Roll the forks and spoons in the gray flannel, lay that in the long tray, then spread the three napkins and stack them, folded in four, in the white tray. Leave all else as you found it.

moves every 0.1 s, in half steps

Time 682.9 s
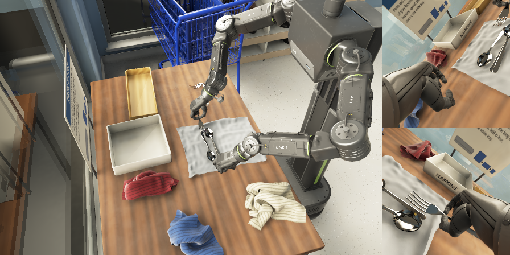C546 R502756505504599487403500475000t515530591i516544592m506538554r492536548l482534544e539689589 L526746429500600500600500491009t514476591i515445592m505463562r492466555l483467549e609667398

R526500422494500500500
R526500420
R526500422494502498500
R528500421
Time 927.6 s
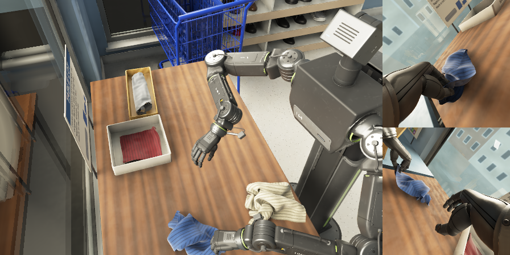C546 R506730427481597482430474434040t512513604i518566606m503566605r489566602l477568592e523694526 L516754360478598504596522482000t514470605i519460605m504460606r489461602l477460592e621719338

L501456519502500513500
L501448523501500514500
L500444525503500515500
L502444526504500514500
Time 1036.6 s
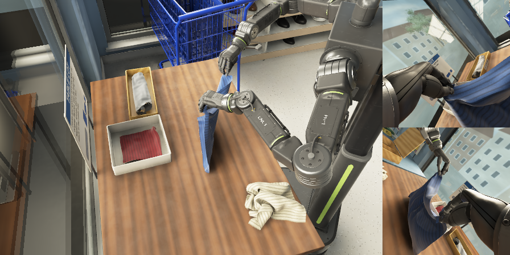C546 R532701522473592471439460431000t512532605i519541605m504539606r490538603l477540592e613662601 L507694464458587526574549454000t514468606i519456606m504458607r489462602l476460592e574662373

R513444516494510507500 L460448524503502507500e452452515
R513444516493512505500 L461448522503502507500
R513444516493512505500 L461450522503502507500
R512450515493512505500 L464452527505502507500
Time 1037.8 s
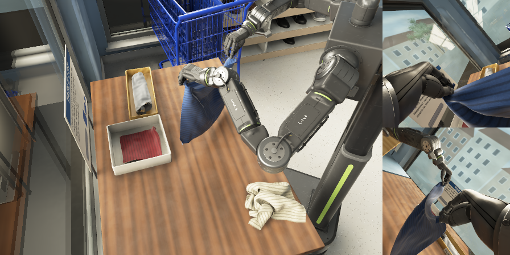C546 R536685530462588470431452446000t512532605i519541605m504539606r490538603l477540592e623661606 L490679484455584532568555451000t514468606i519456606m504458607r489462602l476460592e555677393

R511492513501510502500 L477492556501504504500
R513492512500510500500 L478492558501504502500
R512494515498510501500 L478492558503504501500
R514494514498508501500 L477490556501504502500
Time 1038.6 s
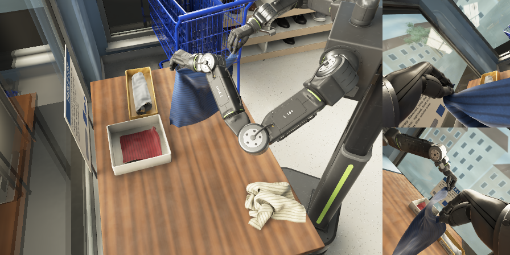C546 R540683534458587475426451454000t513532605i519541605m504539606r490538603l477540592e629663608 L481677504456583534565556449000t514468606i519456606m504458607r489462602l476460592e545683413

R513494512498508501500 L477492556501504502500
R511494513499508503500 L477490556503504501500
R511494513499510503500 L478492554503504501500
R511492511 L479492549501504502500
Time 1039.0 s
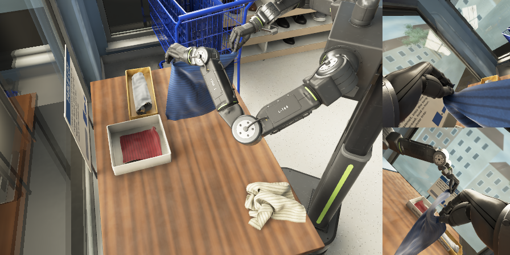C546 R541682536457587476424450458000t513532605i519541605m504539606r490538603l477540592e632663609 L477676512456583536564556448000t514468606i519456606m504458607r489462602l476460592e541683423

R509494507500508500500 L483492539501504502500
R507496506 L490494528
L495496515
R504498500 L500496504501500502500
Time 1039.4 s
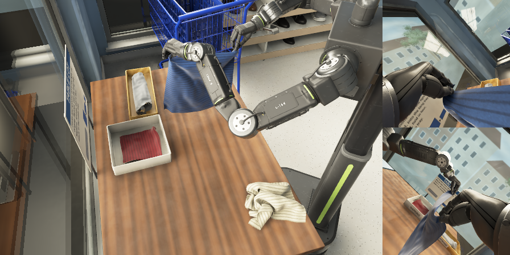C546 R542682538455587478423450461000t513532605i519541605m504539606r490538603l477540592e633664609 L474675519457582537563557447000t514468606i519456606m504458607r489462602l476460592e540682429

hold
L502498499
hold
hold
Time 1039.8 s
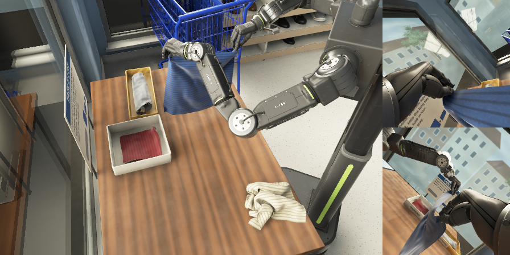C546 R542682538455587478423450461000t513532605i519541605m504539606r490538603l477540592e633664609 L474675519456582537562557447000t514468606i519456606m504458607r489462602l476460592e540682429

hold
hold
R503500497 L503498497
R502500495
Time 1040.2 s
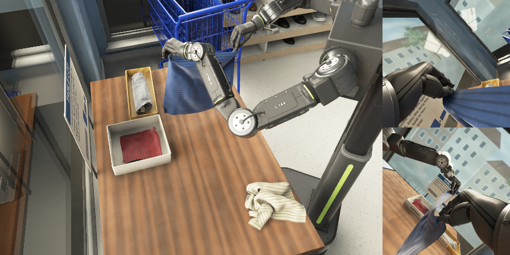C546 R542682538455587478423450461000t513532605i519541605m504539606r490538603l477540592e633664609 L474675519456582537562557447000t514468606i519456606m504458607r489462602l476460592e540682429

hold
hold
hold
hold
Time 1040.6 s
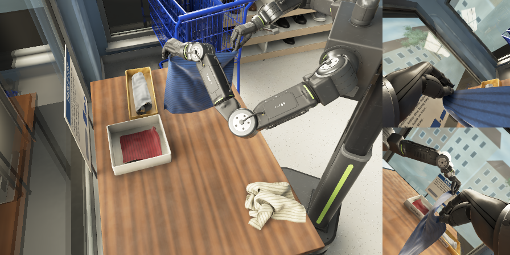C546 R542682538455587478422450461000t513532605i519541605m504539606r490538603l477540592e633664609 L474675519456582537562557447000t514468606i519456606m504458607r489462602l476460592e540682429

hold
hold
hold
hold
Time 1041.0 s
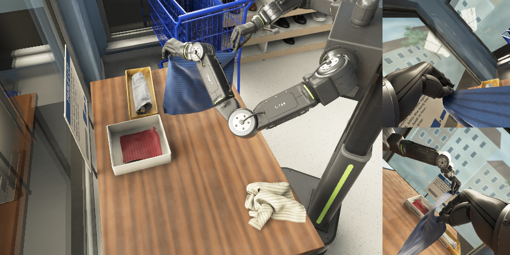C546 R542682538455587478423450461000t513532605i519541605m504539606r490538603l477540592e633664609 L474675519456582537562557447000t514468606i519456606m504458607r489462602l476460592e540682429

hold
hold
hold
hold
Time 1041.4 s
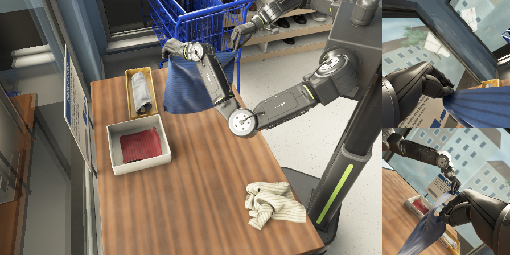C546 R542682538455587478423450461000t513532605i519541605m504539606r490538603l477540592e633664609 L474675519456582537562557447000t514468606i519456606m504458607r489462602l476460592e540682429

hold
hold
hold
hold
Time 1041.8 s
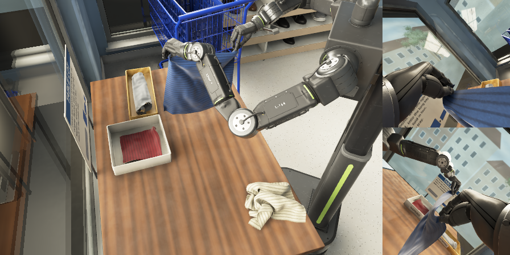C546 R542682538455587478423450461000t513532605i519541605m504539606r490538603l477540592e633664609 L474675519456582537562557447000t514468606i519456606m504458607r489462602l476460592e540682429

hold
hold
hold
hold
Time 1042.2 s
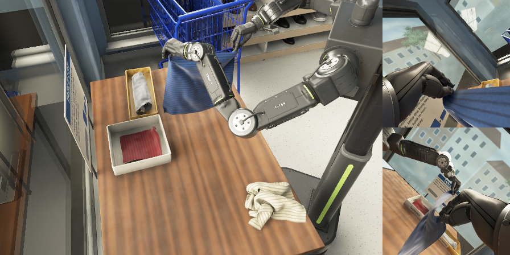C546 R542682538455587478423450461000t513532605i519541605m504539606r490538603l477540592e633664609 L474675519456582537562557447000t514468606i519456606m504458607r489462602l476460592e540682429

R504498499 L501498497
R504498500 L499500498
R506498500 L497500497
R506500500 L495500498
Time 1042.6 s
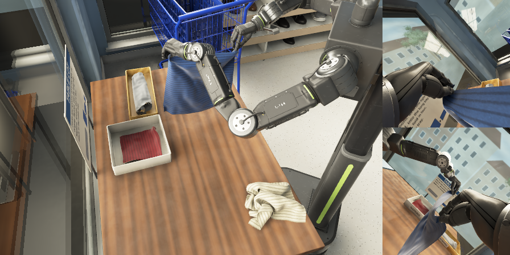C546 R542682538455587478423450461000t513532605i519541605m504539606r490538603l477540592e633664609 L474675519456582537562557447000t514468606i519456606m504458607r489462602l476460592e540682429

R506500500 L495500498
R506500500 L495500498
R506500500 L495500498
R507500501 L495500498
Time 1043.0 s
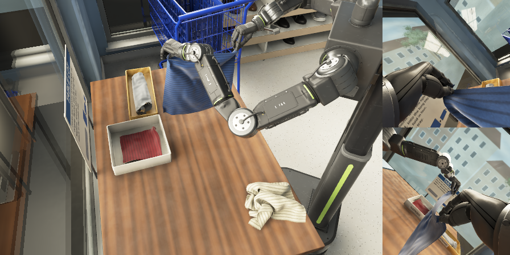C546 R543682538455587478423450461000t513532605i519542605m504539606r490538603l477540592e634664609 L472676519456582537562557447000t514468606i519456606m504458607r489462602l476460592e540682429

R509500501 L492500497
L492500497
R508500499 L492500497
R508500499 L495502498
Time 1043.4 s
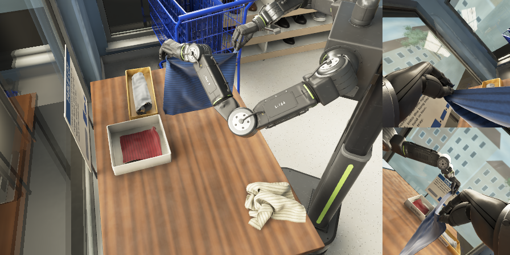C546 R544682538455587478423450461000t513532605i519543606m504539606r490538603l477540592e635664609 L471676519456582537562557447000t514468606i519456606m504458607r489462602l476460592e539682429

L495500498
R506500500 L497500497
R506500500
hold
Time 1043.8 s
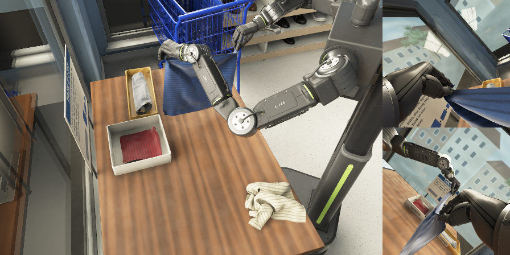C546 R544682538455587478423450461000t513533605i519545606m504539606r490538603l477540592e635664609 L470676519456582537562557447000t514468606i519456606m504458607r489462602l476460592e539681429

hold
hold
hold
hold
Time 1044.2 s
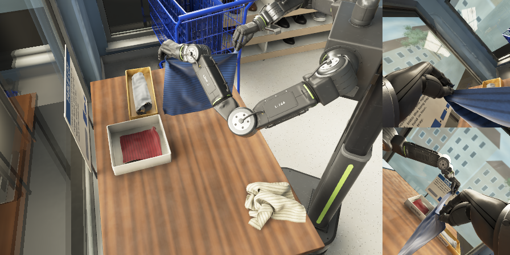C546 R544682538455587478423450461000t514533605i519545606m504539606r490538603l477540592e635664609 L470676518456582537562557447000t514468606i519456606m504458607r489462602l476460592e539681429

hold
hold
hold
hold
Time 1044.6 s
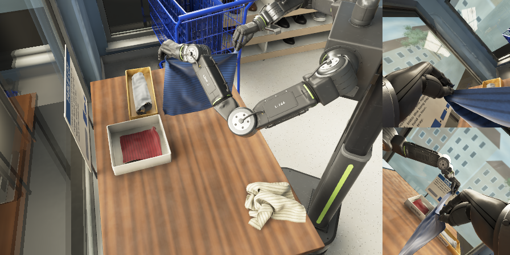C546 R544682538455587478423450461000t514533605i519545606m504539606r490538603l477540592e635664609 L470676518456582537562557447000t514468606i519456606m504458607r489462602l476460592e539681429

L499502498
L499506498500502500500
L499512498500504500500
L499518498500506500500
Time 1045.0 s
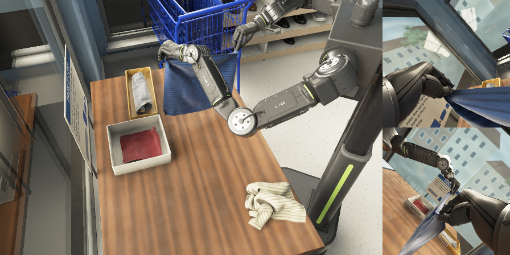C546 R544682538455587478423450461000t514534605i519545606m504539606r490538603l477540592e635664609 L470677519457582537562557446000t514468606i519456606m504458607r489462602l476460592e539682429

L499522496501506502500
R506498500 L499524496501506502500
L499522496501506502500
L499522496500506500500
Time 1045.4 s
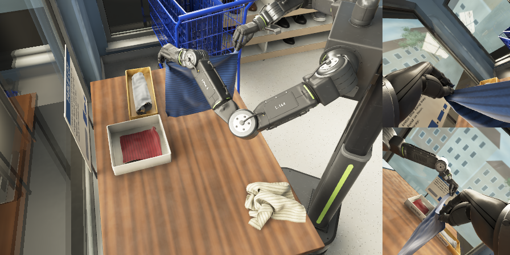C546 R544682538455587478423450461000t514534605i519545606m504539606r490538603l477540592e635664609 L470681518458582539560558444000t514468606i519456606m504458607r489462602l476460592e540683428

L499522498498506501500
R506500500 L499524498498506501500
L499520498
L499514498500504500500
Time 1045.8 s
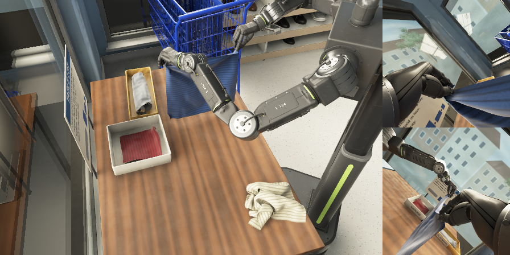C546 R544682538455587478423450461000t514534605i519546607m504539606r490538603l477540592e636664609 L470684518459582540558557442000t515468606i519456606m504458607r489462602l476460592e541683427

Rt501522490 L501508497
hold
R506498498
hold
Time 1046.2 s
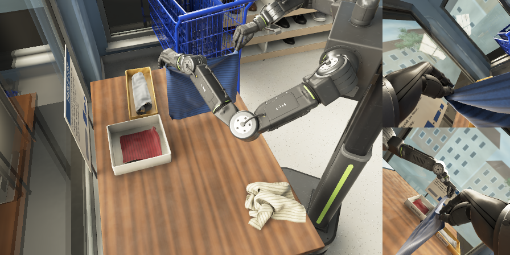C546 R544682538455587478423450461000t514534605i519546607m504539605r490538603l477540592e636664609 L470686518460582541558557442000t515468606i519456606m504458607r489462602l476460592e541683427

hold
hold
hold
hold
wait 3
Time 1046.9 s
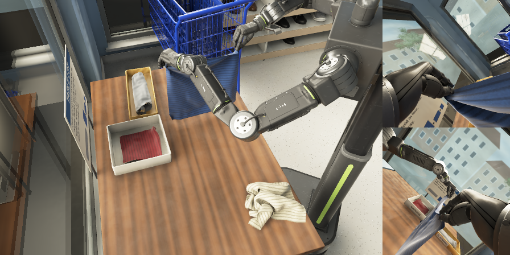C546 R544682538455587478423450461000t514534605i519546607m504539605r490538603l477540592e636664609 L470686518460582541558557442000t515468606i519456606m504458607r489462602l476460592e541683427

hold
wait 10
R504502505500500500500 L497500503
R503504512500502500500 L496502510
R499506524 L494506522
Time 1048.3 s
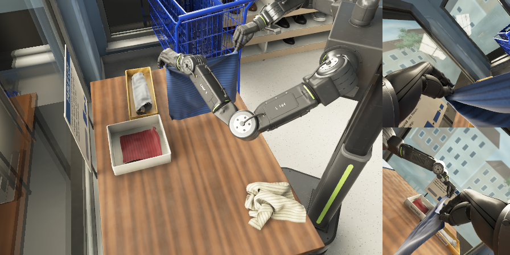C546 R544682539455586478422450462000t514535605i519546607m504539605r490538603l477540592e636664610 L469686519460582541558557442000t515468606i519456606m504458607r489462602l476460592e541683428

R495508532500504500500 L492510533
R494510539500504500500 L490512540
R494512543500506500500 L489512543
R494512543500506500500e517486506 L488512541
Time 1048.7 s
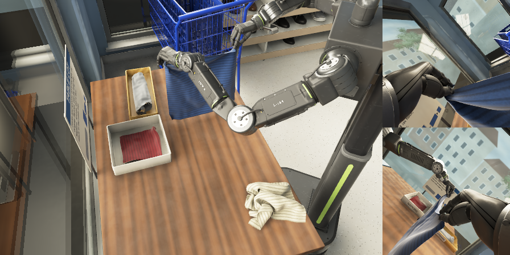C546 R543685546454586479421450464000t515535605i519546607m504539605r490538603l477540592e639663610 L468688526460582541558557442000t515468606i519456606m504458607r489462602l476460592e540684434

R495512541 L490510539
R494510535500504500500 L492512533
R498512527501504497500 L493512526
R500514511501502497500 L497516510
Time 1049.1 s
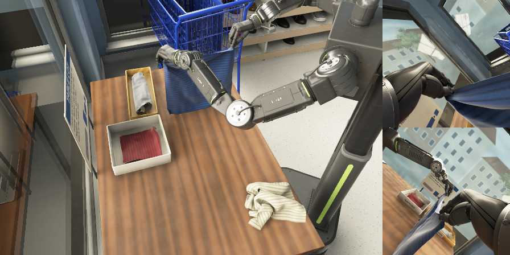C546 R541687552454587481420450466000t515535605i519546607m504539605r490538603l477540592e641662611 L466690532460582541558557442000t515468606i519456606m504458607r489462602l476460592e539684440

R506516493501498497500 L501518493
R509518479501496497500 L504520479
R510520472503496497500 L506518472
R511520468502496495500 L509520468e505504470
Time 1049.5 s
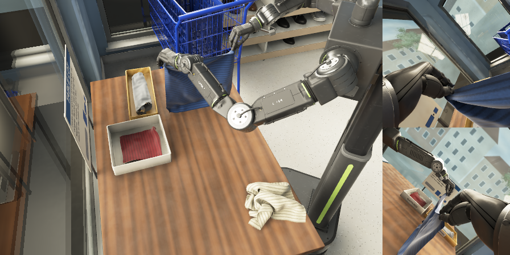C546 R542690549455587481420451465000t515535605i519546607m504539605r490538603l477540592e641663611 L467693529460582541558557442000t515468606i519456606m504458607r489462602l476460592e540685438

R513518467502494495500 L508520467e505504468
R513516463502492495500 L509518462
R515516457501492497500 L511516457497500499500
R516514453501490497500 L512512454
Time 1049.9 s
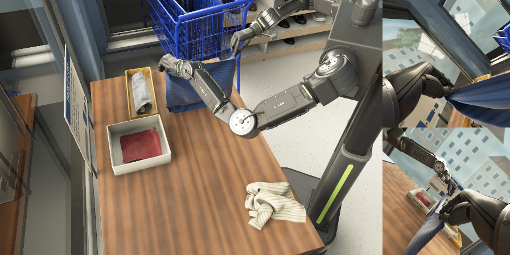C546 R543693543458588480420453462000t515535605i519547607m504539605r490538603l477540592e638665610 L468696523460582540558557442000t515468606i519456606m504458607r489462602l476460592e542686432

R517512450501490497500 L512512450497500499500
R518512448502488495500 L512514450
R518512448502488495500 L512512450497502499500
R518512448501488497500 L512514450497502497500
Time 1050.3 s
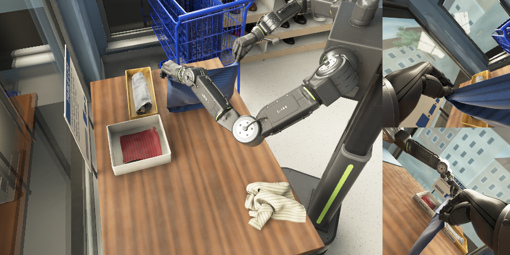C546 R545695535461589479422455456000t515535605i519547607m504539605r490538603l477540592e634668608 L470698516461583539558556441000t515468606i519456606m504458607r489462602l476460592e543687425

R519512450501488497500 L512512450
R519512450501488497500 L514512449497500497500
R519512450503488497500 L512512450
R518518448502490495500 L512516450497500497500
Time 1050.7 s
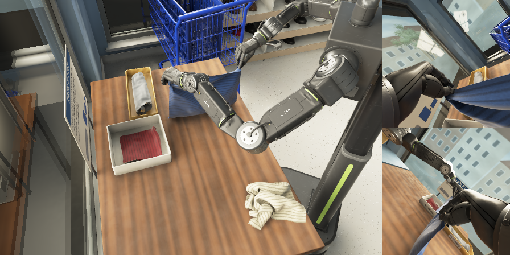C546 R547697527463590477424457451000t515535605i519547607m504539605r490538603l477540592e630671606 L472701507462584538559554440000t515468606i519456606m504458606r489462602l476460592e545686417

R518524448502492495500 L512522450
R518532448 L512532450497500497500
R518538448502498495500 L512538450497500497500
R519544450 L513542452495500498500
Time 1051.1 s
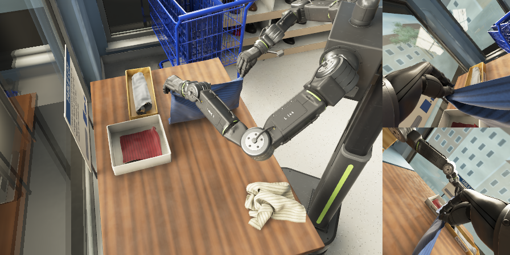C546 R549703519466591477424459449000t515535605i519547607m504539605r490538603l477540592e626676602 L474706499464586537560552439000t515468606i519456606m504458606r489462602l476460592e548686410

R518546448502500495500 L513544452495500498500
R519548450502500495500 L513546452494500496500
R518546448502500495500 L512546450
R519546450502500495500e482540464 L512546450496500495500
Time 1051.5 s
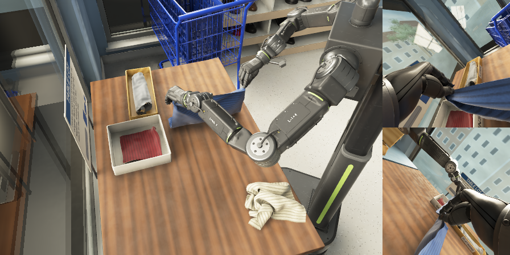C546 R551711510468592479423462449000t516535605i519547607m504539605r490538603l477540592e623684597 L476714491466587535561549438000t515468606i519456606m504458606r489462602l476460592e552685404

R519546450502502495500e481538462 L514546449
R521548449504502494500 L513544452494500496500
R521548449 L513544452
R519548450503500497500 L513544452494500496500
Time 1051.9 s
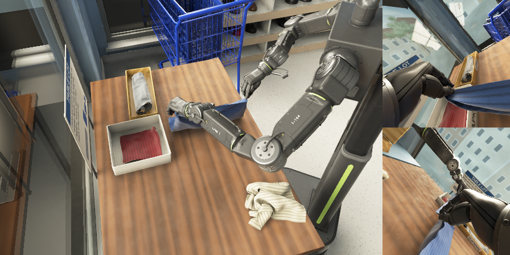C546 R554719502470594481421465450000t516535605i519547607m504539605r490538603l477540592e620691590 L478721483468589533562546437000t515468606i519456606m504458606r489462602l476460592e555684399

R519546450502500495500 L513546452
R519546450 L513544452497500497500
R521546449502502495500 L513546452495500498500
R521548449504502494500 L512544450494500496500
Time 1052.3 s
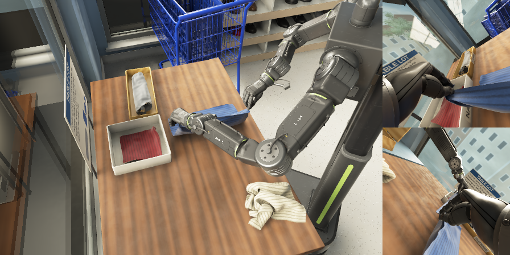C546 R556727494472594482420467450000t516535605i519547607m504539605r490538603l477540592e619698583 L480729475470590531563543436000t515468606i519456606m504458606r489462602l476460592e557682394

R521548449 L515546451494500496500
R519546450503500497500 L515544451
R519548450502500495500 L513544452495500498500
R519546450502500495500 L513544452494500496500
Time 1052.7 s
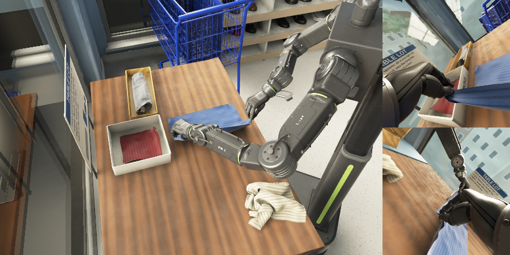C546 R558735485475595484419470450000t516535605i519547607m504539605r490538603l477540592e618704574 L482737467472592529564540435000t515468606i519456606m504459606r489462602l476460592e559680391

R519548450502502495500e495524450 L513544452
R519548450502502495500e497524449 L513544452496500495500
R519548450502502495500 L514544454497500497500
R521546449502500495500 L513544452494500496500
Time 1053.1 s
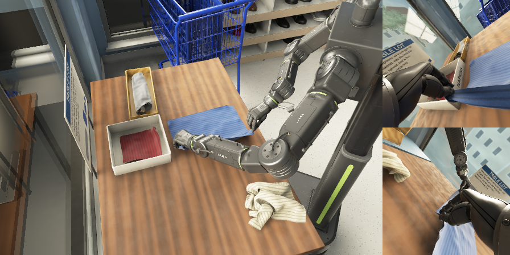C546 R560743477477596486417473451000t516535605i519547607m504539605r490538603l477540592e618709566 L484744459474593527565537434000t515468606i519457606m504459606r489462602l476460592e559676389

R521546449504500494500 L516544453
R519546451 L515544451494500496500
R519548450502500495500 L515542451
R519548450503502497500 L513542452495500498500
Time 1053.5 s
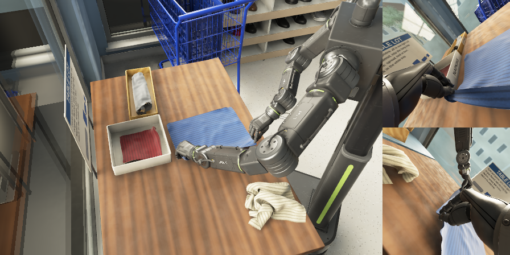C546 R562751469480597488416476451000t516535605i519547607m504539605r490538603l477540592e619713557 L487752451476594524566534433000t515468606i519457606m504459606r489462602l476460592e557672389

R521548449502502495500 L513542452495500498500
R519546450502502495500 L513544452494500496500
R519546451502500495500e500510446 L513544452
R519544451502500495500e499508449 L514540454496500495500
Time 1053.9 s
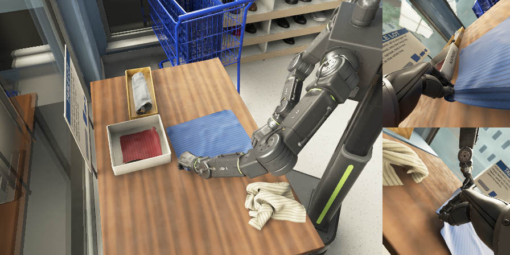C546 R564759460482598490415479452000t516535605i519547607m504539605r490538603l477540592e620715548 L489760443478595522567531433000t516468606i519457606m504459606r489462602l476460592e556672389

R518540454503500497500 L513536458496500495500
R516532459503500497500 L511528463
R516524464e515508455 L510522466495500498500
R513520469501500497500e520510458 L509516468495500498500
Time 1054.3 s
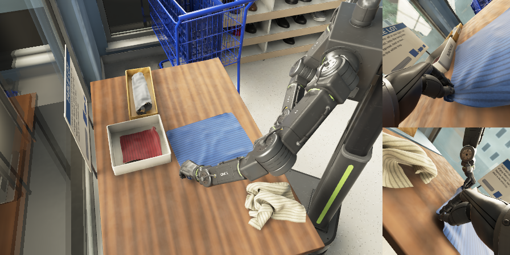C546 R566764454483598491415481452000t516535605i519547607m504539605r490538603l477540592e621717540 L490765437480596520568528432000t516468606i519457606m504460606r489462602l476460592e556672390

R514516471e521510461 L509512473
R513514478501500497500e513506469 L506510478497500497500
R510510483e508502477 L504508483
R509506490 L503504490
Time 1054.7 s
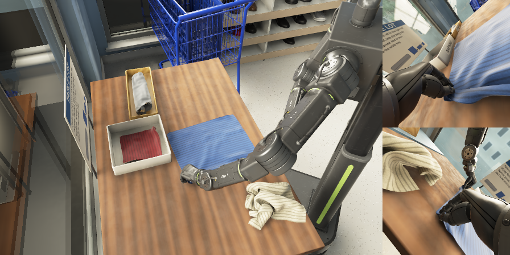C546 R567767450484598492414482452000t516535605i519547607m504539605r490538603l477540592e623718535 L491766433482597519568526432000t517468606i519456606m504462604r489462602l476460592e555672390

hold
hold
hold
R505500496497496499500
R506500493496494500500e507504497
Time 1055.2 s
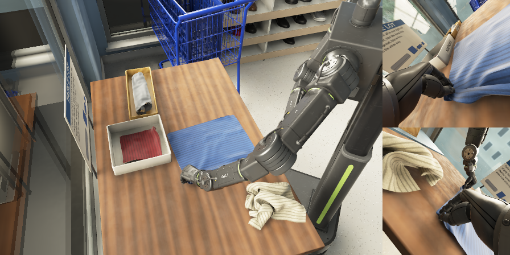C546 R567767449484598491414482451000t516535605i519547607m504538605r490538603l477540592e624718534 L491766433482597519568526432000t517468606i519456606m504463604r489462602l476460592e555672390

R506500489493490499500e510504498 L502500499
R508500488491488499500e512504497
R509498484488486498500e503502501
R509498484488486498500m500494497 L502500499
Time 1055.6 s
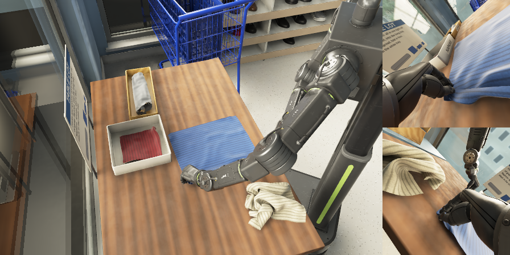C546 R568767447485598485418480447000t516535605i519547607m504538605r490538603l477540592e625718534 L492766433482597519568526432000t517468606i519456606m504463604r489462602l476460592e555672390

R509500484488484498500 L502500499
R509500484488484498500
R509500484489484500500 L502500499
R507498484489486500500 L504498500
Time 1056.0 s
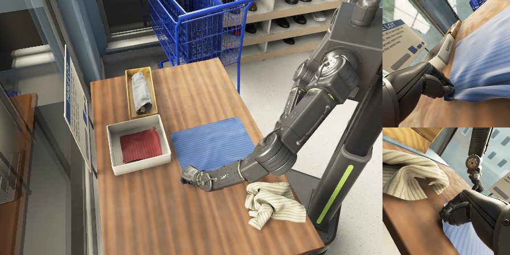C546 R569767444487597478422477442000t514539603i519543606m503536604r490538603l477540592e624718535 L491767432482597519568526431000t517468606i519456606m504463604r489462602l476460592e556672390

R506498487489488500500
R504498490491490499500
hold
hold
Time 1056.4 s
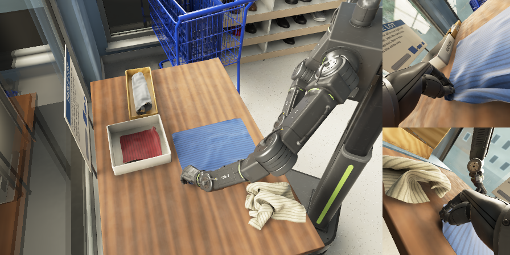C546 R569767442489596473425474439000t514539603i519543606m503536604r490538603l477540592e622717535 L492767432482597519568526431000t517468606i519456606m504463604r489462602l476460592e556672390

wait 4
L503498503
hold
hold
hold
R501496504 L503494501
R502490506 L503488501501498502500
